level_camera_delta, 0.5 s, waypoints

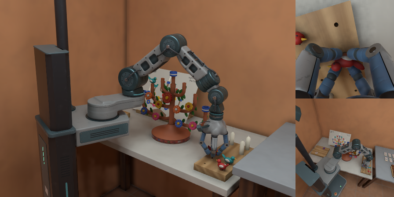R 304 649 1293, 0 100 0, 17 0 99, 22, tips 0 -19 157, 20 0 157, 0 21 157, -21 0 157. Base. Camera 712, 1 30 95, 100 -2 0

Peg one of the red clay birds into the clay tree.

R493438515500499500485t500512494i482500491m500483492r519500490 B500500500
